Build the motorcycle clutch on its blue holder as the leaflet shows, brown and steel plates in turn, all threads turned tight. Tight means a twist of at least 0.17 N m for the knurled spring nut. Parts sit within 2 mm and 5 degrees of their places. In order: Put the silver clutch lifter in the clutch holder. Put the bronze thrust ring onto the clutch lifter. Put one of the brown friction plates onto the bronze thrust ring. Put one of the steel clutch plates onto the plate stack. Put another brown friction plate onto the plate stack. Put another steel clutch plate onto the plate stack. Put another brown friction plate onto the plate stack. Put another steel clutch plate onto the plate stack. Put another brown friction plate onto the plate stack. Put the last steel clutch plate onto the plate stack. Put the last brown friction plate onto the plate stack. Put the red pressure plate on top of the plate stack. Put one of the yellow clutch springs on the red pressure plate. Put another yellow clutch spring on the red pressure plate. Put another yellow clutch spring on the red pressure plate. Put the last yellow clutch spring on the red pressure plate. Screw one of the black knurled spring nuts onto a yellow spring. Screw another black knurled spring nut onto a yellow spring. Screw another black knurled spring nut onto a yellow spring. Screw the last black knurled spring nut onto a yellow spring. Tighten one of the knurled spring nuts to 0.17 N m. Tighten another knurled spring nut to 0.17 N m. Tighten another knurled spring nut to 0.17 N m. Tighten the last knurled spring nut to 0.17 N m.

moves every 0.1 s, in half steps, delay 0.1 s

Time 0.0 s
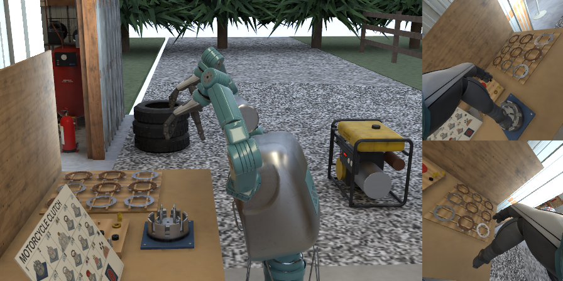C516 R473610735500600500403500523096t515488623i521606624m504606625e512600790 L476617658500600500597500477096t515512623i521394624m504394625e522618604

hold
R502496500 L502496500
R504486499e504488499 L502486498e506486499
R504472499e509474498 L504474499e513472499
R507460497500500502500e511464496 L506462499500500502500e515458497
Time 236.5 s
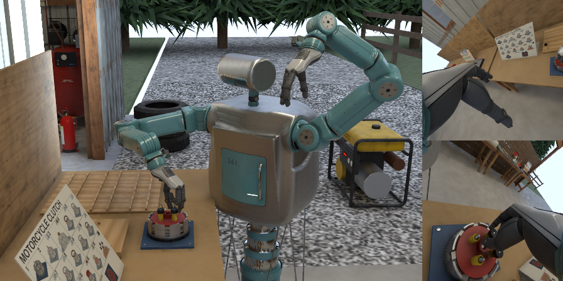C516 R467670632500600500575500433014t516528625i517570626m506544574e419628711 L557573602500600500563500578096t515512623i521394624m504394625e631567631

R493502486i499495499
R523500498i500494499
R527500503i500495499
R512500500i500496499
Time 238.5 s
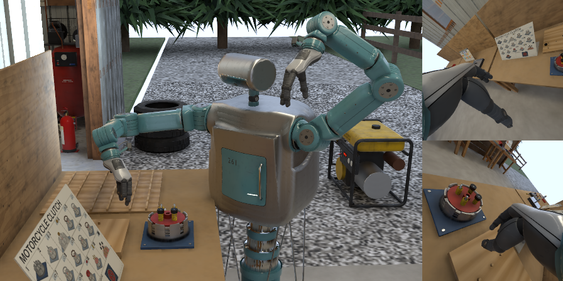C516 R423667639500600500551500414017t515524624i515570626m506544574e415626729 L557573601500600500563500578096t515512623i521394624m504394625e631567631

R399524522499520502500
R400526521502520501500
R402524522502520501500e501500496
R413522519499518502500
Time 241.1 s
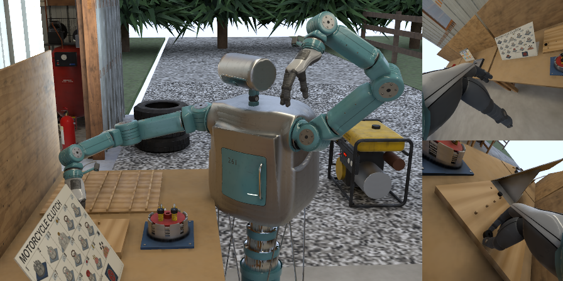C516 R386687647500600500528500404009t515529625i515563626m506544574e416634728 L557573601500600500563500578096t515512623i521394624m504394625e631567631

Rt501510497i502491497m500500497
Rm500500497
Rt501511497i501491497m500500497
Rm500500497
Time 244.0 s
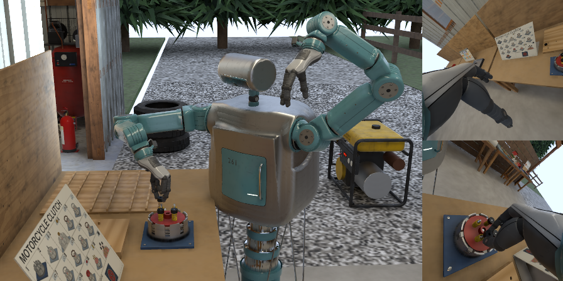C516 R456664639500600500574500433008t515530624i515563625m507545563e416625721 L557573601500600500563500578096t515512623i521394624m504394625e631567631

hold
R498508499499500494500t500509498i502490497
R498514499498500492500
R498518499
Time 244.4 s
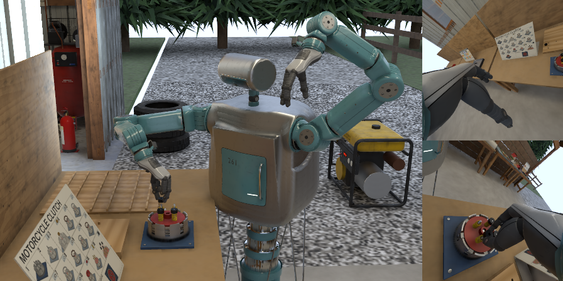C516 R456665639503600499574498433009t515530624i516562625m507545563e416626721 L557573601500600500563500578096t515512623i521394624m504394625e631567631

R498516499499500497500
R500516500
R500516500
hold
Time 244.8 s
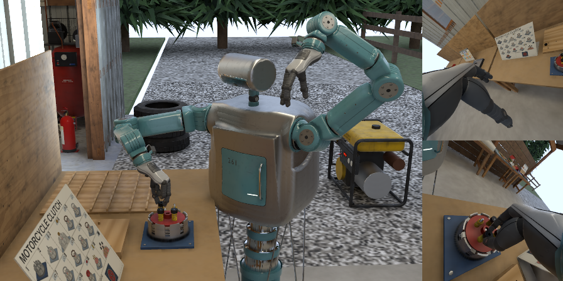C516 R456669639505600499574496433009t515530624i516562625m507545563e416628722 L557573601500600500563500578096t515512623i521394624m504394625e631567631

R500504500
hold
hold
R501504520501500506500t501507498i501493498
R501506534503500509500t500502500i500498500
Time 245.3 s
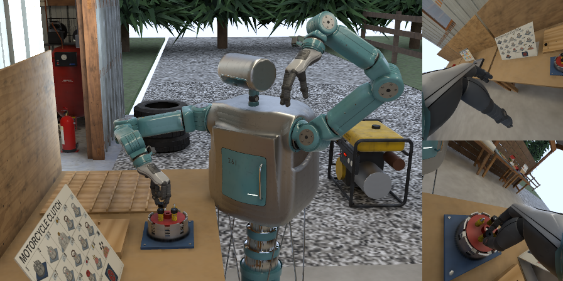C516 R456669640504600499574496433009t514530624i516562625m507545563e416629722 L557573601500600500563500578096t515512623i521394624m504394625e631567631

R494506520503500507500t501498501i500499500
R483502493t500495501i500498499
R473502480t500495500i500498499
R472502474t500495500i500498499
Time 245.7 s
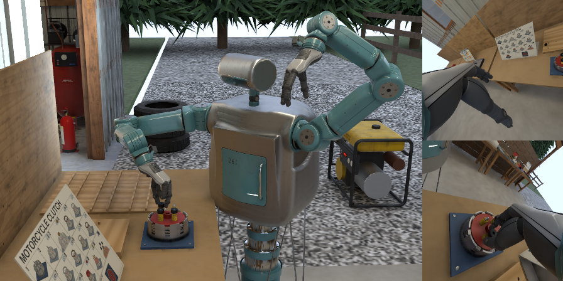C516 R456670642501600500575499433013t515530624i516570626m507545563e416628724 L558573601500600500563500578096t515512623i521394624m504394625e631567631

R496502469
R526500467i501494498
R536498485i500499499m500499503e504492479
R527498510i500501500m500499507
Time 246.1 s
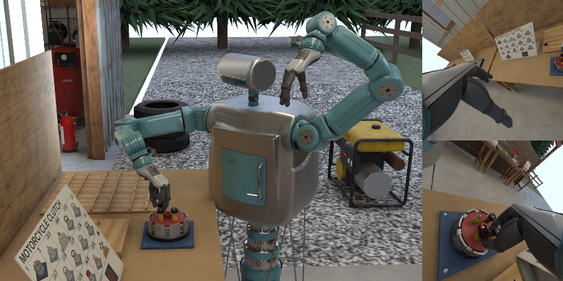C516 R456670635500600500574500433016t514524625i516565625m507545563e417629718 L557573601500600500563500578096t515512623i521394624m504394625e631567631

R525500524t502503500m500499506
R526500526t506505500m500500502
R502500533t508508499m500500501
R474500536t507510498
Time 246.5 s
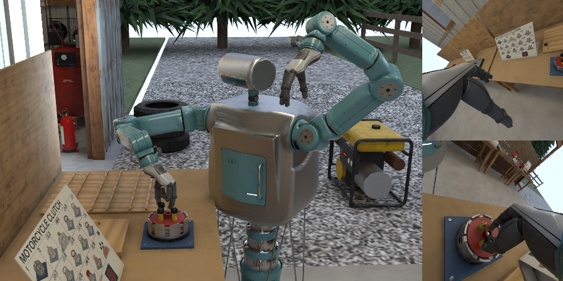C516 R460670640500600500574500433020t513521625i516567625m507544568e416628720 L557573601500600500563500578096t515512623i521394624m504394625e631567631

R466500516t502504499m500500502
R473500490t499500500m500500502
R475500476t498498501i499499500m500500502
R474500474m500500503
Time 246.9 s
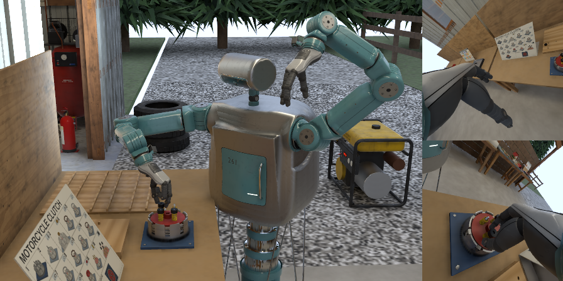C516 R455670642501600500575499433015t517527624i516571626m507544570e416628724 L558573601500600500563500578096t515512623i521394624m504394625e631567631

R499502468i499494499
R528500465
R536500485i500499500
R527500510e497492505
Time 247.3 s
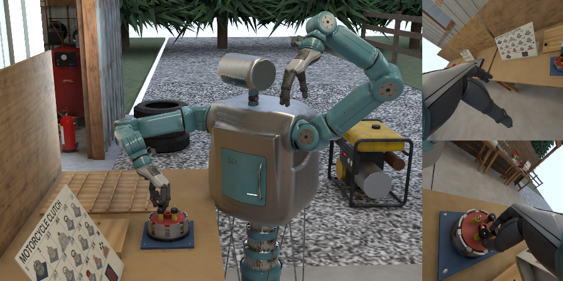C516 R456670635500600500574500433016t515524625i515567625m507544573e417629718 L557573601500600500563500578096t515512623i521394624m504394625e631567631

R525500524500500500500t502504499
R526500526t505506499
R502500533t506509499
R474500536t505510499
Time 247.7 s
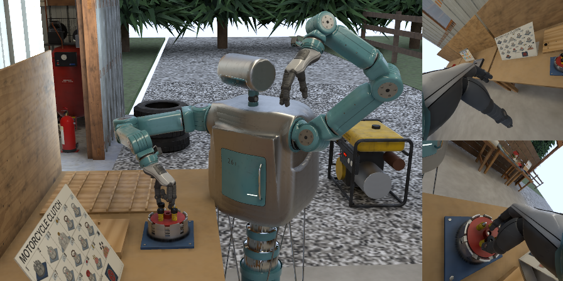C516 R460670640500600500574500433019t514521625i515568626m507544573e416628720 L557573601500600500563500578096t515512623i521394624m504394625e630567631

R466500516t501503500m500500501
R473502490t499499500
R476500475
R474500474
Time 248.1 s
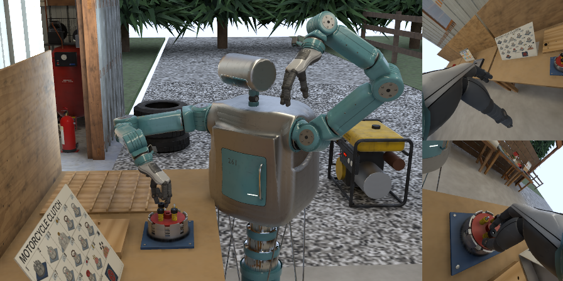C516 R455670642500600500575500433016t516527624i515572626m507544574e416628724 L558573601500600500563500578096t515512623i521394624m504394625e631567631

R499502468i500495499
R528502465i500495499
R536500485i500498499
R527500510i500501500
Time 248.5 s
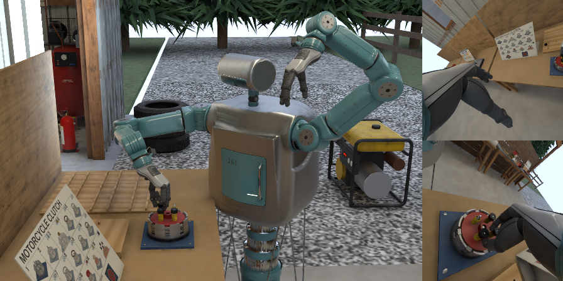C516 R456670635500600500574500433016t514525624i515567625m507544574e417628718 L557573601500600500563500578096t515512623i521394624m504394625e631567631

R525500524i500501500e496492517
R526500526t506505500
R504498534t508508500
R474500536t507510499
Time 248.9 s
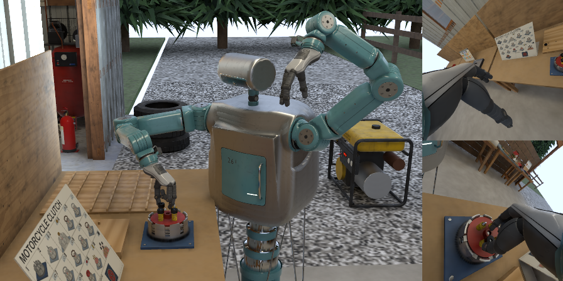C516 R460670640500600500574500433020t513521625i515568625m507544574e416627720 L557573601500600500563500578096t515512623i521394624m504394625e631567631

R464500515t502504499
R473502490t499500500
R475500476t498498500
R474500474
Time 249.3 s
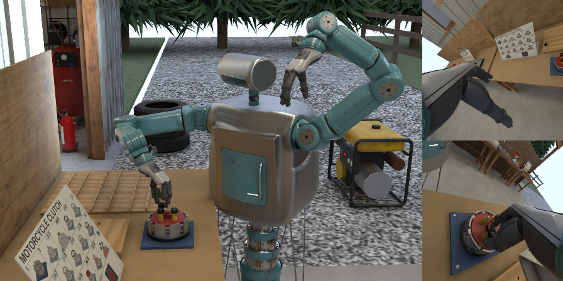C516 R455670642500600500575500433015t516527624i515572626m507544574e416628724 L558573601500600500563500578096t515512623i521394624m504394625e631567631

R499502468i500494499
R529500467i500494499
R537500484i500498500
R527500510i500500501
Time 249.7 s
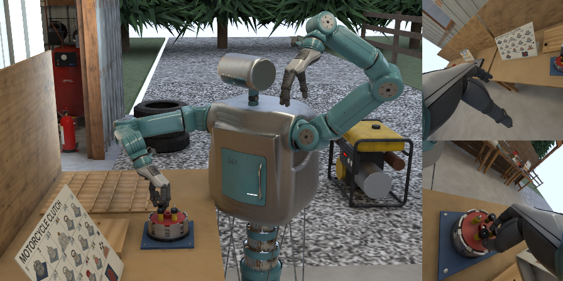C516 R456670635500600500574500433016t515524624i515567625m507544574e417628718 L557573601500600500563500578096t515512623i521394624m504394625e631567631

R525500524t502504500
R526500526t505506500i500501500
R502500533t507508500e493492529
R473500535t506510499
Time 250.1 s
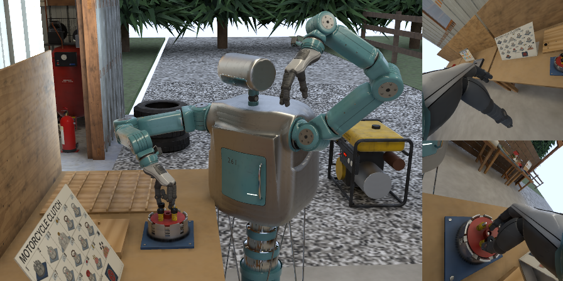C516 R460670640500600500574500433019t514521625i515568626m507544574e416628720 L557573601500600500563500578096t515512623i521394624m504394625e631567631

R464500515t502504500
R473500490t499500500
R478500476t498498500
R472502477i499496499
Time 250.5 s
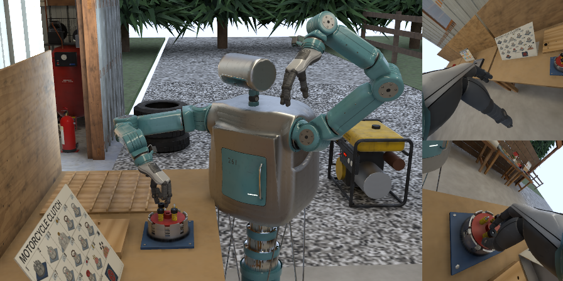C516 R455670642500600500574500433015t517527625i516572626m507544574e416628724 L558573601500600500563500578096t515512623i521394624m504394625e631567631

R477502487i499494499
Ri500493499
hold
hold
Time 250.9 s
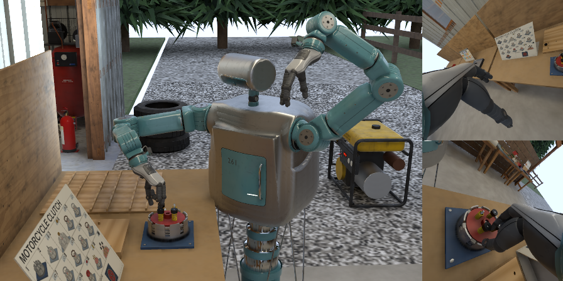C516 R451670639500600500574500433015t516526624i514569625m507544574e416628722 L557573601500600500563500578096t515512623i521394624m504394625e631567631

R521500483i501495499
R540500469
R537500484i501499500
R527500510i500502501
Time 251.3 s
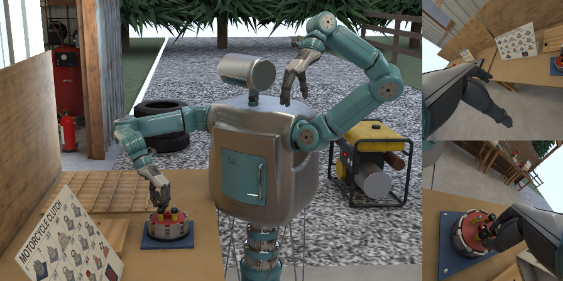C516 R456670635500600500574500433015t515524625i515565625m507544574e417628718 L557573601500600500563500578096t515512623i521394624m504394625e631567631

R525500524i500503501
R526500526t505506499
R502500533t507509499
R473500535t505510499e491492542
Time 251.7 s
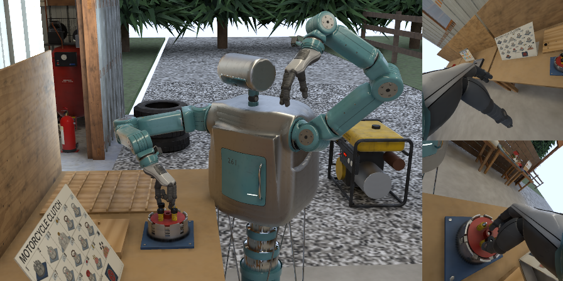C516 R461670640500600500574500433018t514522625i516567626m507544574e416628720 L557573601500600500563500578096t515512623i521394624m504394625e631567631

R464500515t501503500
R473500490t499499501
R476500475
R473500472t499498500i499497499
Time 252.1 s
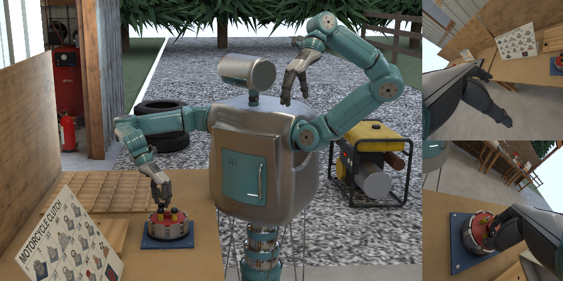C516 R455670642500600500575500433016t516527625i516571626m507544574e415627724 L558573601500600500563500578096t515512623i521394624m504394625e631567631

R498500467i499494499
R529500467i499494499
R536500485i500498500
R527500510i500501500
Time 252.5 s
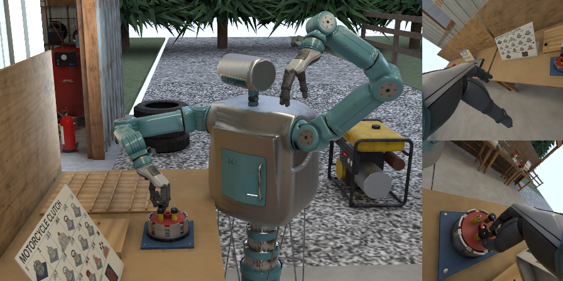C516 R456670635500600500574500433016t515524625i515567625m507544574e417628718 L557573601500600500563500578096t515512623i521394624m504394625e631567631

R525500524t502504500
R526500526t505506500
R502500533t506509499
R473500535t505510499
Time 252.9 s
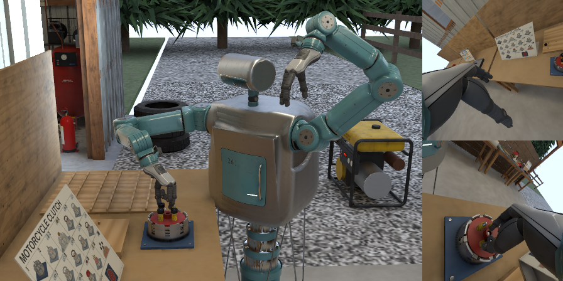C516 R460670640500600500574500433019t514522625i515568625m507544574e416628720 L557573601500600500563500578096t515512623i521394624m504394625e631567631

R464500515t501503499
R473500490t499499500
R476500475e503494485
R474502474i500496499
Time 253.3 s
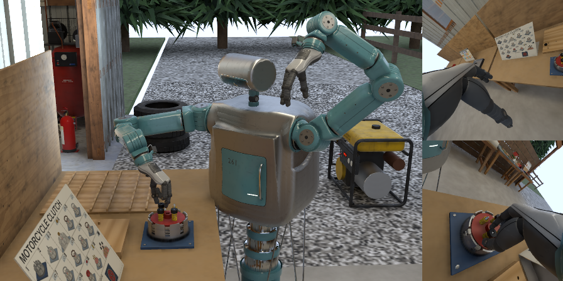C516 R455670642500600500574500433016t516527624i515572626m507544574e416628724 L558573601500600500563500578096t515512623i521394624m504394625e631567631

R499502468i500494499
R529502467t500499500i500494499
R536498485i500498500
R527498510i500501500
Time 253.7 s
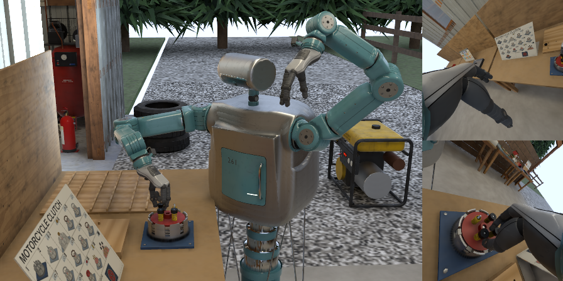C516 R456670635500600500574500433016t515524624i515566625m507544574e417628718 L557573601500600500563500578096t515512623i521394624m504394625e631567631

R525500524
R526500526t505506500
R502500533t507508499
R474500536t506510499
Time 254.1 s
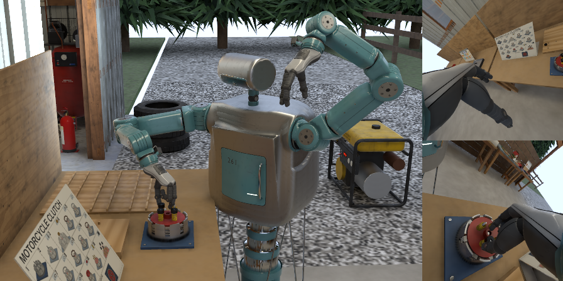C516 R460670640500600500574500433019t514521625i515568625m507544574e416628720 L557573601500600500563500578096t515512623i521394624m504394625e631567631

R466500516t502504499
R473500490t499500500
R476500475t498498500e501494484
R474500474i499497500
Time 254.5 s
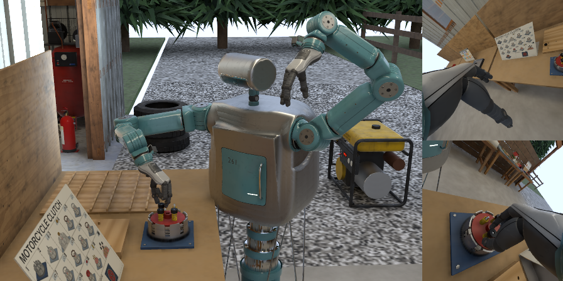C516 R455670642500600500574500433015t517528624i516572626m507544574e416628724 L558573601500600500563500578096t515512623i521394624m504394625e631567631

R498502467i499494500
R528500465
R536498485i500498500
R527498510
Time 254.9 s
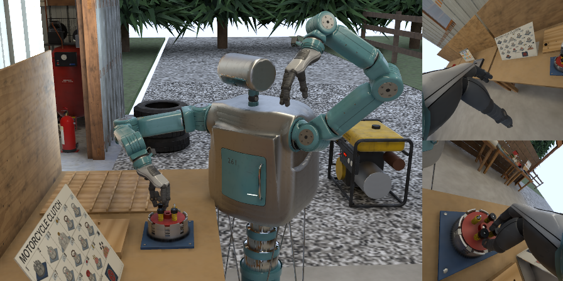C516 R456670635500600500574500433016t515524624i515567626m507544574e417628718 L557573601500600500563500578096t515512623i521394624m504394625e631567631

R525500524i500501499
R526500526t505505500
R504500534t506508500i500501500
R474500536t505510500
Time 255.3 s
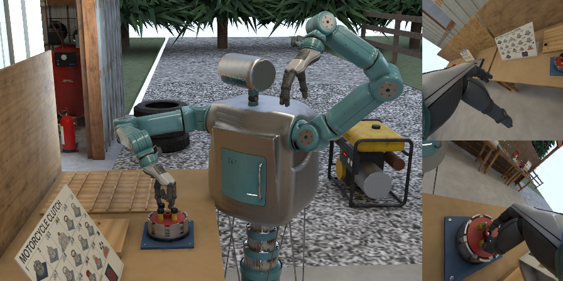C516 R460670640500600500574500433019t514521625i515567625m507544574e416628720 L557573601500600500563500578096t515512623i521394624m504394625e631567631

R464502515t502504500
R473502490t499500500
R476500475t499498500e501494484
R474500474t499498500i500496499
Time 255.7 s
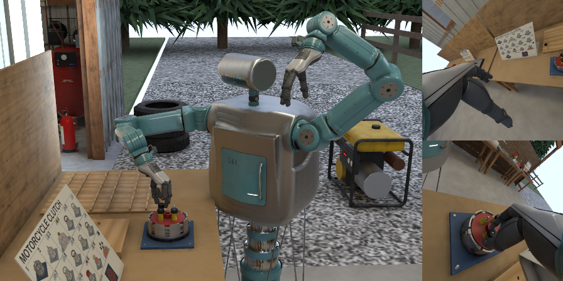C516 R455670642500600500575500433015t516527624i515572626m507544574e416628724 L558573601500600500563500578096t515512623i521394624m504394625e631567631

R499502468i500494499
R529500467
R536500485i500499500
R527500510
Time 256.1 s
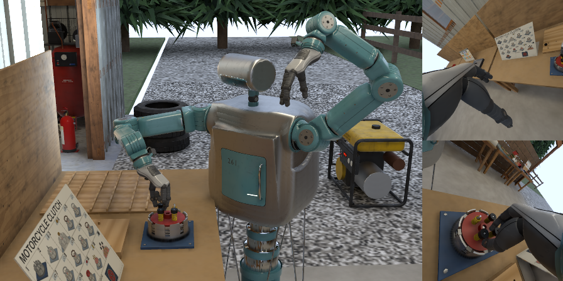C516 R456670635500600500574500433016t515524625i515567625m507544574e417628718 L557573601500600500563500578096t515512623i521394624m504394625e630567631

R525500524i500501500
R526500526t505506499
R502500533t507509499
R474500536t506510499
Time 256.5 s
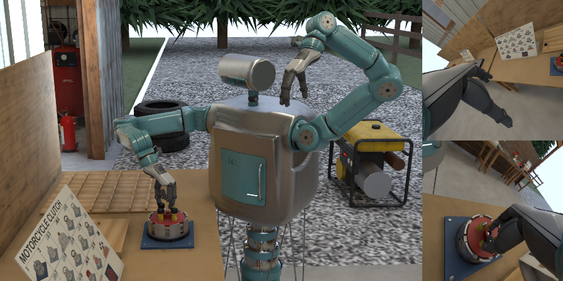C516 R460670640500600500574500433019t514521625i515568625m507544574e416628720 L557573601500600500563500578096t515512623i521394624m504394625e630567631

R466500516t502504500
R473502490t499499500
R475502476e503494485
R470500476
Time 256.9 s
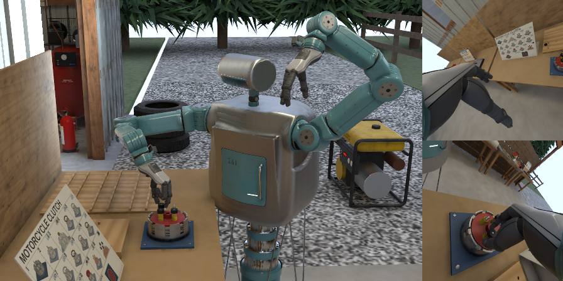C516 R455670642500600500575500433015t516527624i516572626m507544574e416628724 L558573601500600500563500578096t515512623i521394624m504394625e631567631

R477500487t499499500i499494499
Ri500494499
R500500500i500494499
hold
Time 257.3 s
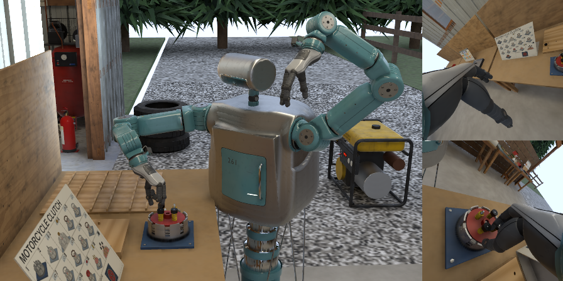C516 R452670639500600500574500433016t515526624i515570625m507544574e416627722 L557573601500600500563500578096t515512623i521394624m504394625e631567631

R502500497
R519500482
R537500469i501496500
R538500486i500500501
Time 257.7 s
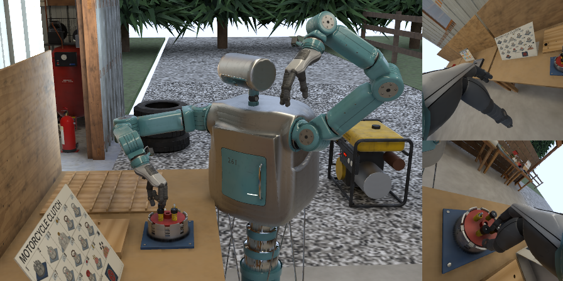C516 R454670637500600500574500433014t515526624i515565625m507544574e416627720 L557573601500600500563500578096t515512623i521394624m504394625e631567631

R526500512i500502500
R525500524t502504500i500503500
R526500526t505506500
R504500534t508508499
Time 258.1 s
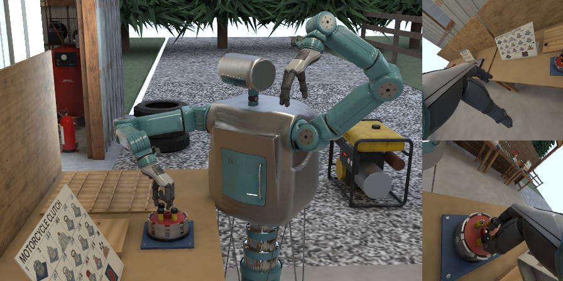C516 R459670638499600500574500433021t509519625i515567625m507544574e417627719 L557573601500600500563500578096t515512623i521394624m504394625e631567631

R476500537t509511499
R466500516t503504499
R473500490t499500500
R475500476t498498500
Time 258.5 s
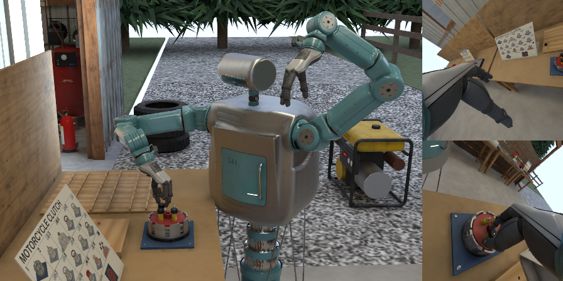C516 R456670643500600500574500433013t517528624i516569626m507544574e416628725 L557573602500600500563500578096t515512623i521394624m504394625e631567631

R473500475i499497500
R494502487e500492488
R523502498i499494499
R525500502i500495499
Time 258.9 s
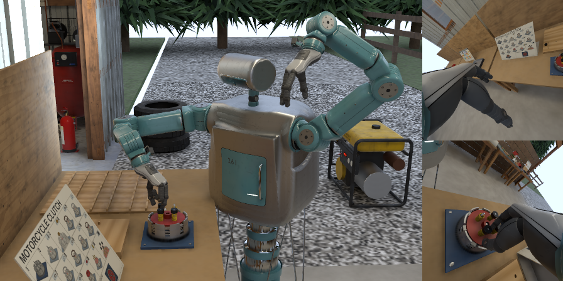C516 R454670639500600500574500433015t516526624i515569626m507544574e416627722 L557573601500600500563500578096t515512623i521394624m504394625e631567631

R512498500
Ri500501500
R500500500
R500496500t499498500i500504500
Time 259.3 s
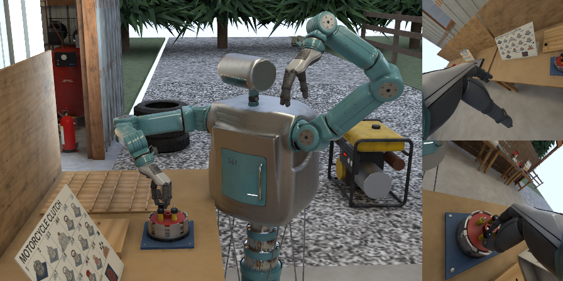C516 R456670640500600500574500433014t516526624i515567625m507544574e416627722 L557573601500600500563500578096t515512623i521394624m504394625e631567631

R498480499500502500500
R492466495500506500500
R477470480500514500500
R462482468500524500500
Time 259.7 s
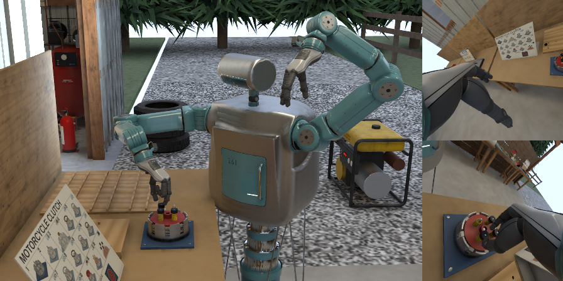C516 R455665639500600500572500431017t515524624i515570625m507544574e416625721 L557573601500600500563500578096t515512623i521394624m504394625e631567631

R449492457500532500500
R443496453500536500500
R439498450500538500500
R439500450499540502500e504488479
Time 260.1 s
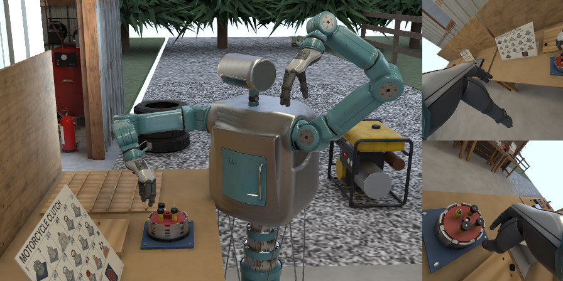C516 R444664630500600500554500416017t515524624i515570625m507544574e416624718 L557573601500600500563500578096t515512623i521394624m504394625e631567631

R440504449499540502500e505488477
R442508450499538502500e508494474
R441514452499538502500e510500471
R439518450499538502500e512502467
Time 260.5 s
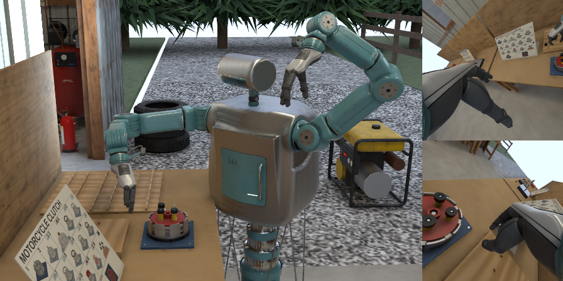C516 R432665619500600500528500404017t515524624i515570625m507544574e418622713 L557573601500600500563500578096t515512623i521394624m504394625e631567631

R439524450500538500500e514504464
R440528449500538500500e517506459
R442530450499538502500e520506455
R443530453499538502500
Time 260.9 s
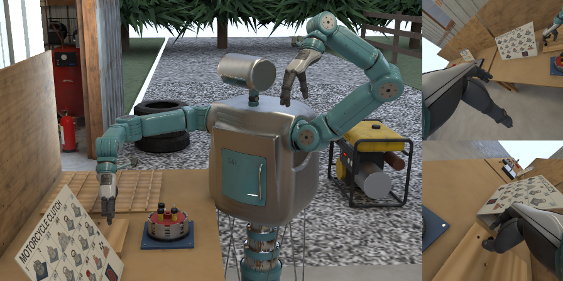C516 R419670608501600501500501400017t515524624i515570625m507544574e421623705 L557573601500600500563500578096t515512623i521394624m504394625e631567631

R446526458499534502500
R457522464499528502500
R475514479499516502500
R491506492
